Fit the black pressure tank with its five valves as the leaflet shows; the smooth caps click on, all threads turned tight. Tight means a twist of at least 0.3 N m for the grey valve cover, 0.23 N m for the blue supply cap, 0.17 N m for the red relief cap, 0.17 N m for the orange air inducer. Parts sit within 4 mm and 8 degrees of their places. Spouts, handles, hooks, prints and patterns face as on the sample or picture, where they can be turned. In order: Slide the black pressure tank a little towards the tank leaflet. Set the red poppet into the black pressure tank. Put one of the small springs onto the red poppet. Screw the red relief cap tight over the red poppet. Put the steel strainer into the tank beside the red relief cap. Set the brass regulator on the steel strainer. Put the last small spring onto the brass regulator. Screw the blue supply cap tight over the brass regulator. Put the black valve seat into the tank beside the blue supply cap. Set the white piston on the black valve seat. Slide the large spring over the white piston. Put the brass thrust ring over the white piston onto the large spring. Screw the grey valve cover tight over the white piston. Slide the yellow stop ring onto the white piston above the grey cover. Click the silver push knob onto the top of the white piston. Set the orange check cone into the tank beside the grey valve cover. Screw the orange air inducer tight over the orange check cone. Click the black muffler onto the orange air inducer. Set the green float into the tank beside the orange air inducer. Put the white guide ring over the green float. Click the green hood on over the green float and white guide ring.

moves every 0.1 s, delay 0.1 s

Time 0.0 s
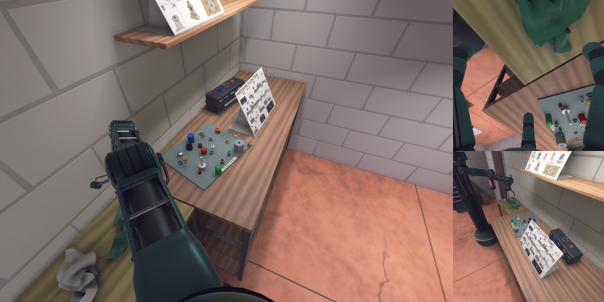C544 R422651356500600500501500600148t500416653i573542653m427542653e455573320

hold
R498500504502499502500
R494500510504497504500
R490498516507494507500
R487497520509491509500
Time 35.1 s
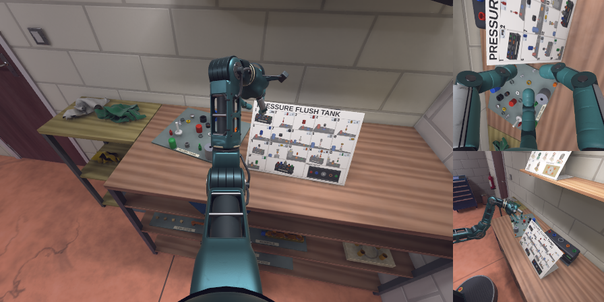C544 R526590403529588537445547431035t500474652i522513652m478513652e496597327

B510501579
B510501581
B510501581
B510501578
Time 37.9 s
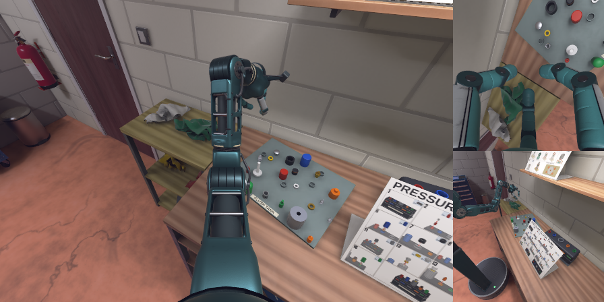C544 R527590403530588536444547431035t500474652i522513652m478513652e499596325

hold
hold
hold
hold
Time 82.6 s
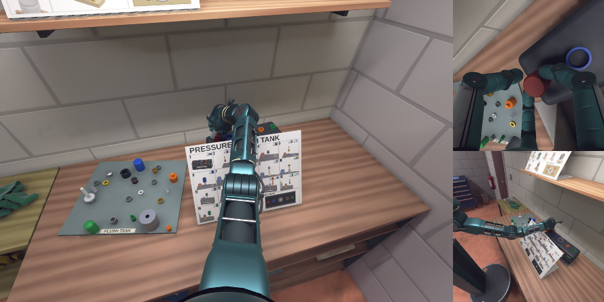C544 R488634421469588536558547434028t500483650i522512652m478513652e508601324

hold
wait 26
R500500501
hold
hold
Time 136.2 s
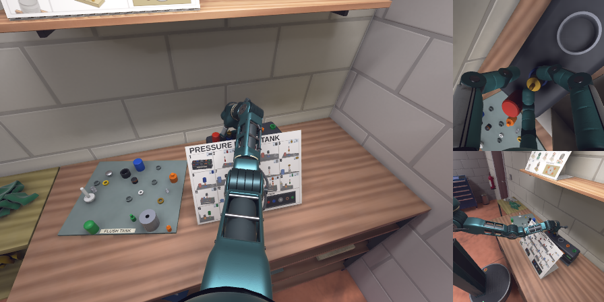C544 R503635425483591537538541417030t500476652i520511652m480512652e510598325

R500498500
R500489500
R499479500
R496472498
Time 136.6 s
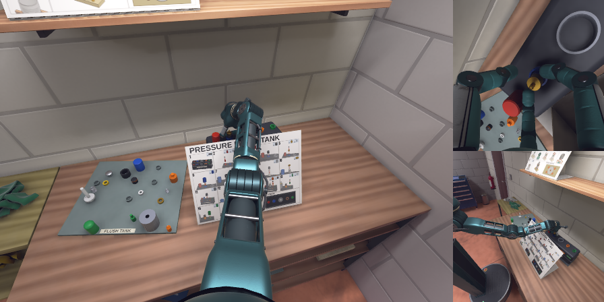C544 R503634425483591537538540417035t500475652i523513652m478513652e510598325

R489472496499500499500
R476477492499499499500
R464485487498497499500
R457496484498496499500
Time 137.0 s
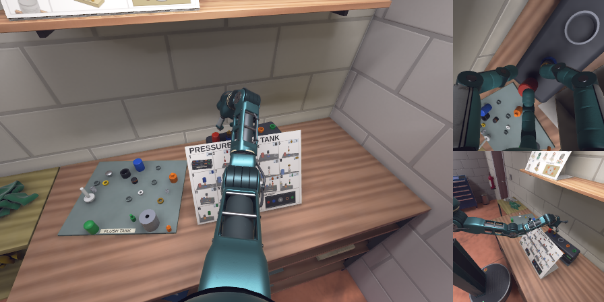C544 R498623424484592536538540417035t500475652i523513652m478513652e507597326

R454503483498496499500
R455512483498497499500
R458518484498497499500
R462525486498497499500
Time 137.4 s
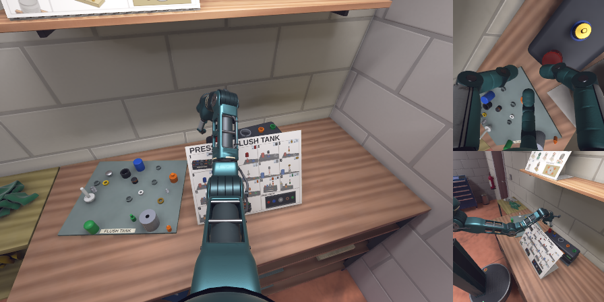C544 R477625416483593533544536418035t500475652i523513652m478513652e495605322

R467529488498497499500
R477527492
R488522496
R496513498
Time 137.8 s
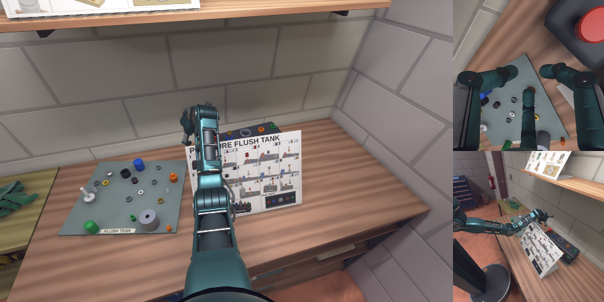C544 R466634412484594530547534419035t500475652i523513652m478513652e491610319

hold
R501500500
hold
hold
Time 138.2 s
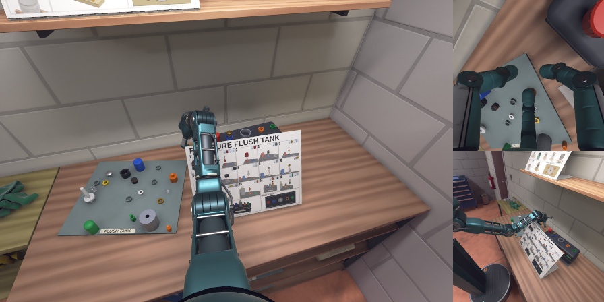C544 R464638412483594530547534419035t500475652i523513652m478513652e490611318

R500495500e500494501
R500486500e500486501
R500478500e500479501
R500475499e500476501
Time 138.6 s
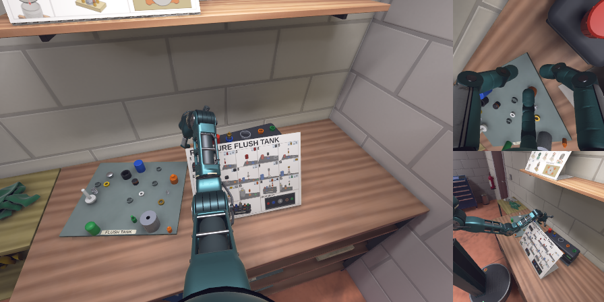C544 R464637412483594530547534419035t500475652i523513652m478513652e490612318

R500474500e500476501
R500477500e500477501
R500484500e501480499
R500493500
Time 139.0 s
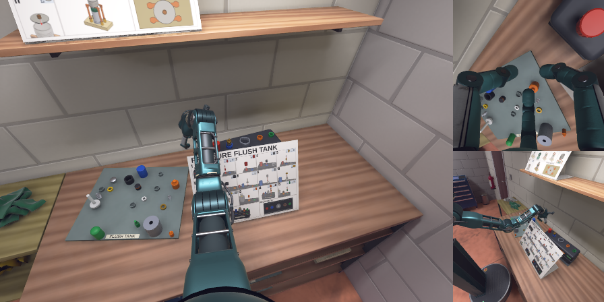C544 R464637412483594530547534419035t500475652i523513652m478513652e490612318

hold
hold
hold
hold
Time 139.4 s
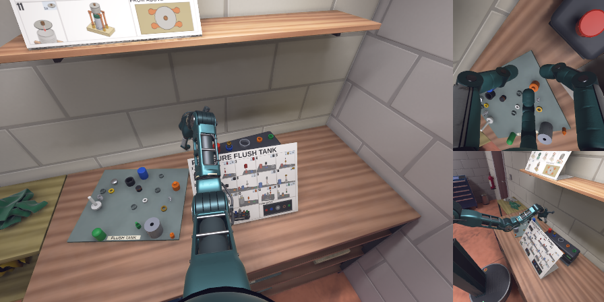C544 R464638412483594530547534419035t500475652i523513652m478513652e490611318

R495490498500499500500
R487483494
R473485487500497500500
R460495480499495500500
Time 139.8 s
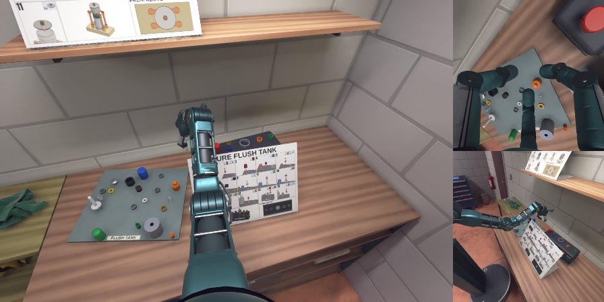C544 R459633409483594530548534420035t500475652i523513652m478513652e487611318

R458508473500495500500
R462520468500495500500
R473531465500496500500
R482537465
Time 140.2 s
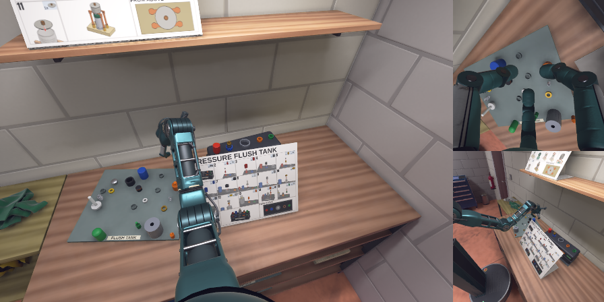C544 R443640397481594528554534423035t500475652i523513652m478513652e481620309

R490542465499498501500
R495543466
R499546467
R501547469
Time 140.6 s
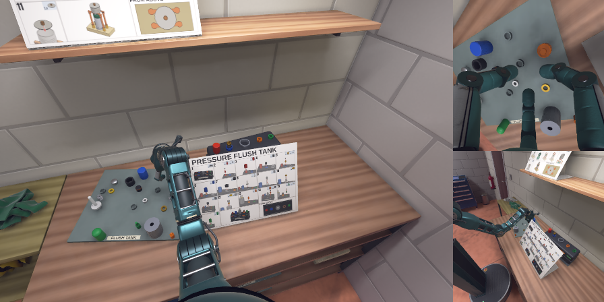C544 R440659382480594528555534424035t500475652i523513652m478513652e482633294

R502548473
R503547478500501500500
R503540485
R502530492
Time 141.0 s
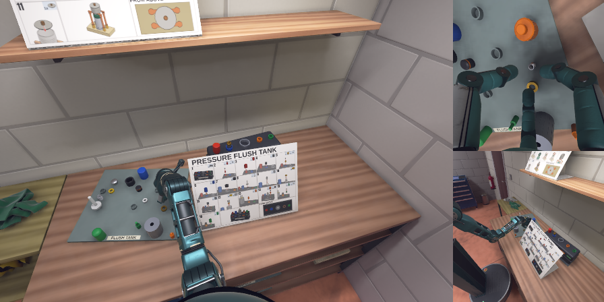C544 R441676373480594528554534423035t500475652i523513652m478513652e485640284

R500516497
R500506499
hold
hold
R495504507
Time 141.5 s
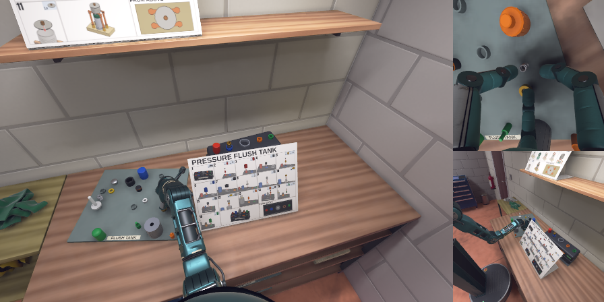C544 R441682372480594528554534423035t500475652i523513652m478513652e486641281

R491509514
R491512514
R493512510
R496507505501500500500
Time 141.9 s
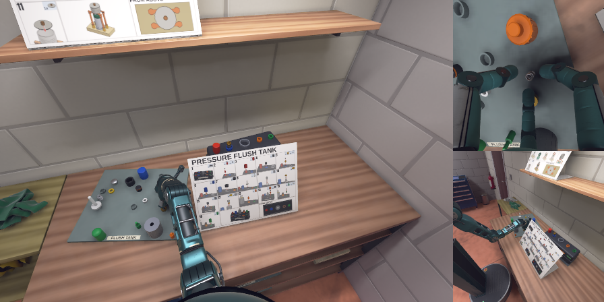C544 R439685376480594527554534423035t500475652i523513652m478513652e484639285

R499502501
hold
hold
Rt500502500i498499500m502499500
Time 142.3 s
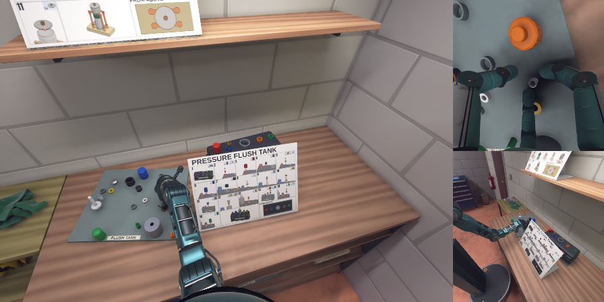C544 R437687377480594528554535424035t500475652i523513652m478513652e483639286

R500500500500501500500t500504500i496498500m503498500
hold
Rt500504500i496498500m504498500
R500500500500499500500t500504500i496498500m504498500
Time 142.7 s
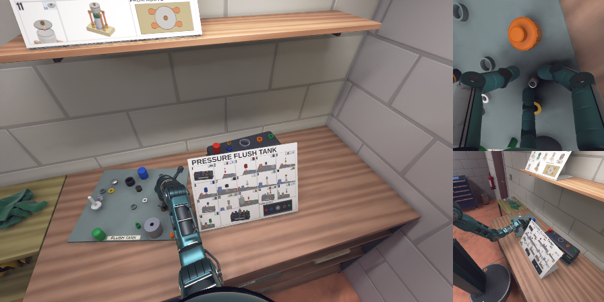C544 R438687377480594528554535423029t500478652i520511652m480511652e483639286

Rt500504500i496498500
Rt500504500i496498500m504498500
Rt500504500i496498500m504498500
Rt500504500i496498500m504498500
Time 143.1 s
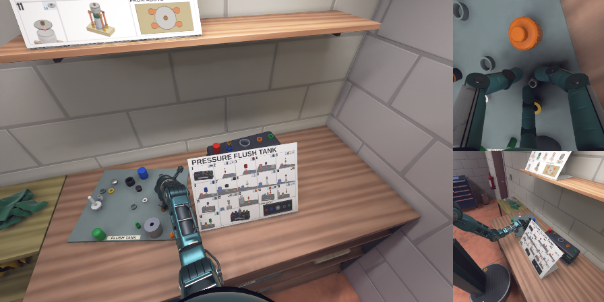C544 R438687377480594528555535424018t500483652i515509652m485509652e483639286

R501498500t500504500i496497500m504498500
R501487500t500504500i499500500m499500500
R500475501t500499500i498499499m502499499
R500462503t500502499i494496497m506497497
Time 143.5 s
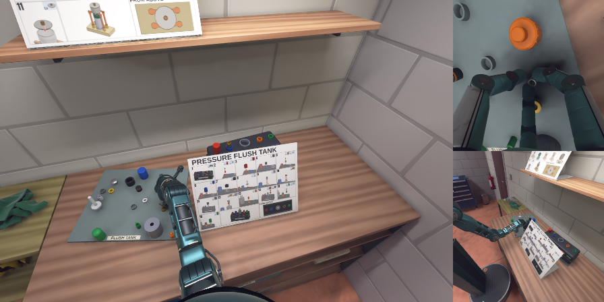C544 R438684377480594528554535424012t500488652i513508653m486508653e483638286

R501454505t500503498i492495496m508495496
R503448509t500504498
R505448513499501500500
R508450520499502500500
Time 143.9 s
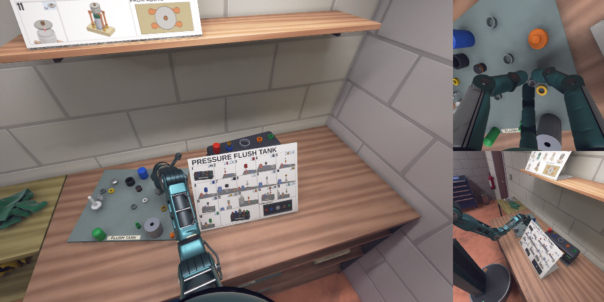C544 R438667379480594529554535424009t500490650i512507653m488507652e482636290

R511455526500503499500
R514460533500504499500
R517465537500504500500
R522469540500504500500
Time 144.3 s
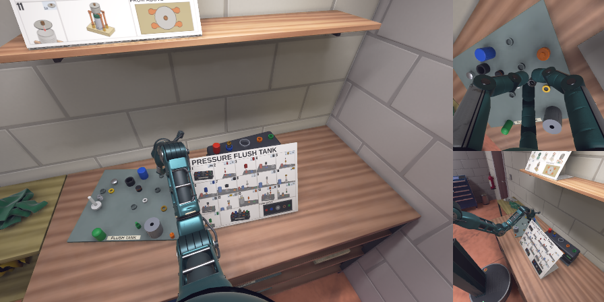C544 R443648390482594529551534421008t500491650i512507653m488507652e481627302

R525473540500505500500
R530476538500505500500
R535478535501505500500
R540482532501506500500
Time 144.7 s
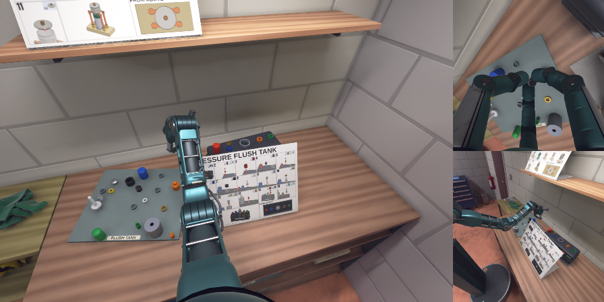C544 R453636406484594529546533418008t500491650i512507653m488507652e484613315

R544487528500507500500
R548493522500507500500
R551499516501507500500
R553504510501507500500
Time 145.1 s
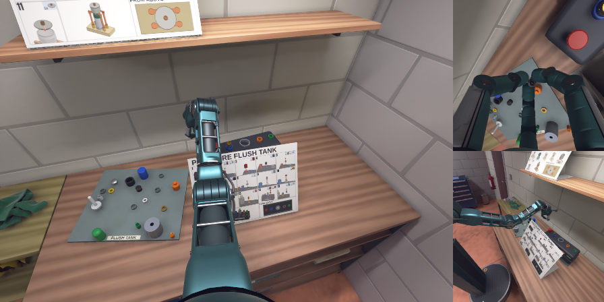C544 R472630418486594531538534414008t500491650i512507653m488507652e492603323

R553508505501507500500
R552513502500507500500
R548516500500506500500
R535518499500504500500
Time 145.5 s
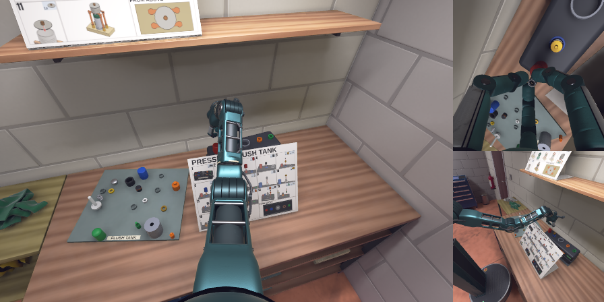C544 R494633421489594533529534411008t500491650i512507653m488507652e502604323

R521519498500503500500
R509512499
R502504499
R499500500500500499500
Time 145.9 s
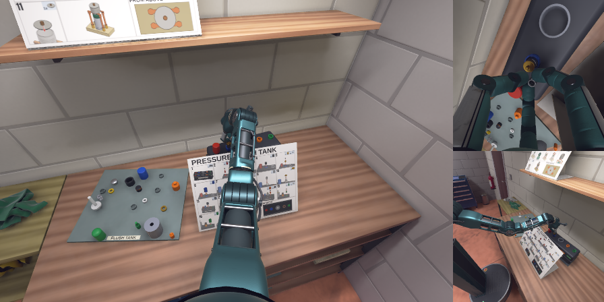C544 R505640420490594533525534409008t500491650i512507653m488507652e507606321

hold
hold
R498503507
R495506513
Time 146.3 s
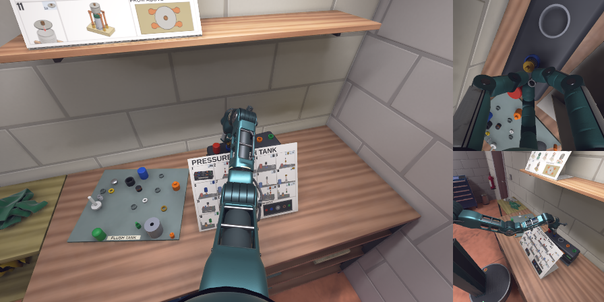C544 R505640420491594533525534409008t500491650i512507653m488507652e507606321

R495508513
R497509508
R499510503
R500510501
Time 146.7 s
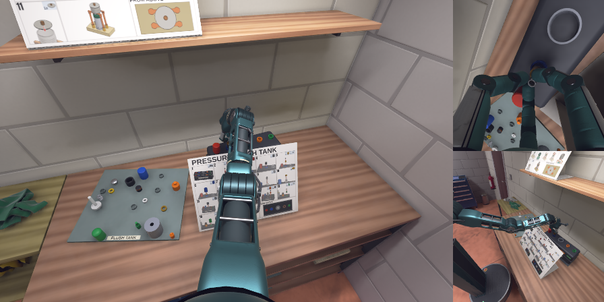C544 R503644425491594533525534409008t500491650i512507653m488507652e506600324

R500508499
hold
hold
hold
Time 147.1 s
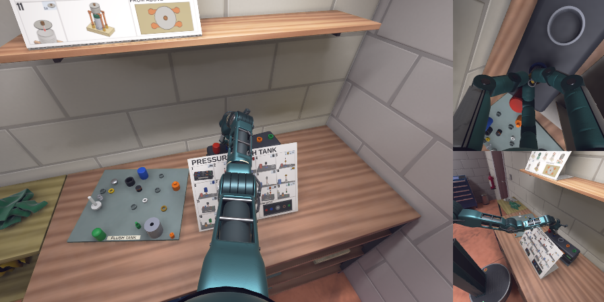C544 R503646425491594533525534409008t500491650i512507653m488507652e506601324

Rt500498501i495497497m504497498
Rt500488502i505503499m495503500
R500500500500501500500t500477502i516509500m485509500
Rt500476501i519511500m482511500
hold
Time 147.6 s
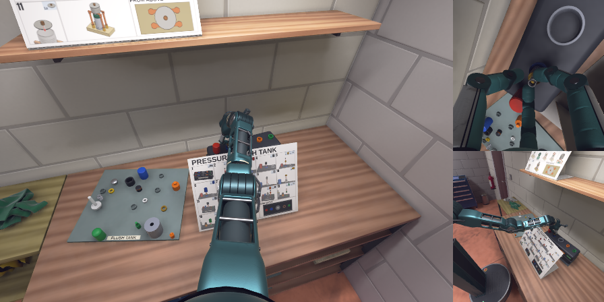C544 R503647425492594533525534409032t500475652i520512652m480512652e506601324

Rt500493500
R500499500500501501500
R500498500
R500490500
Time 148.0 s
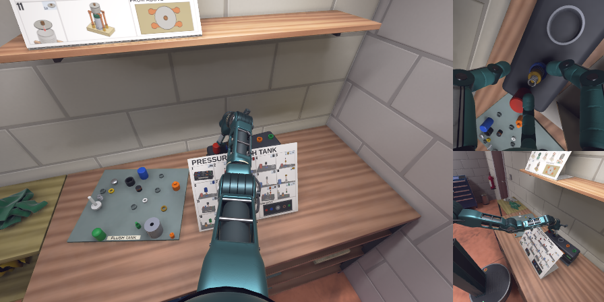C544 R503646425491594533524534409056t500464652i531518652m469518652e506601324

R497481499
R485477496502498500500
R471481492503496500500
R458487488503494501500
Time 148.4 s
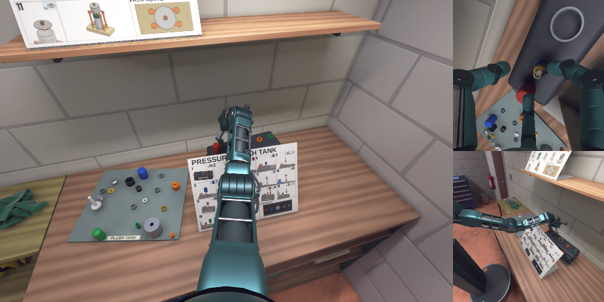C544 R501640424491594534524535410056t500464652i532518652m469518652e505602323

R450490487503493501500
R447494486503493501500
R447495486503493501500
R448495486503492502500
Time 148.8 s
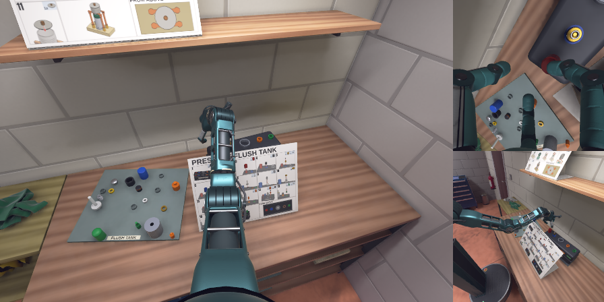C544 R481635419487592538532540414056t500464652i532518652m469518652e496609320

R448495486503492502500
R448496485503492502500
R448495486503492502500
R448495486503492502500
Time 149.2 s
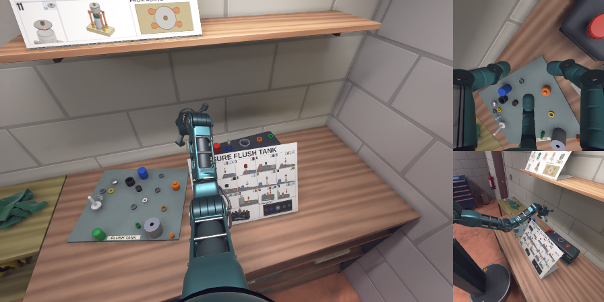C544 R456633413479589540541545421056t500464652i532518652m469518652e485614315

R447495486503492502500
R447495486503492502500
R448495486503492503500
R448495486503492503500
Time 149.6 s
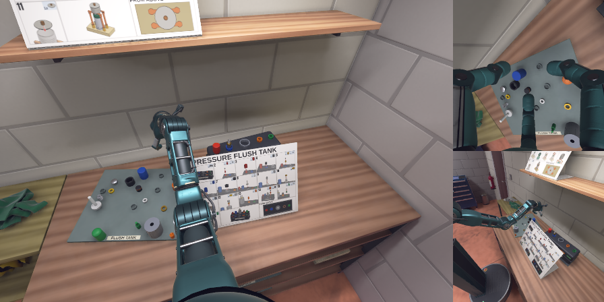C544 R436631408473587541548549427056t500464652i532518652m469518652e478615313

R449495486503493503500
R448495486503493503500
R448496485503493502500
R449497486503493502500
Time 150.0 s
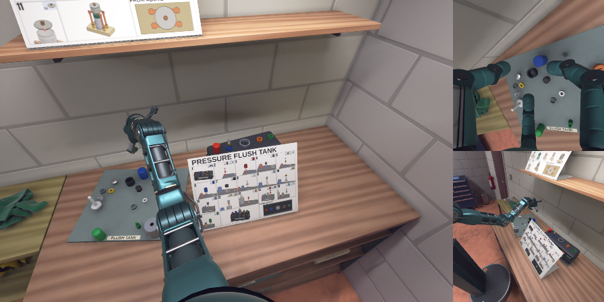C544 R414629402465584542553554435056t500464652i532518652m469518652e469613311

R452500487503493503500
R464506490502495503500
R477510493501497502500
R490507497
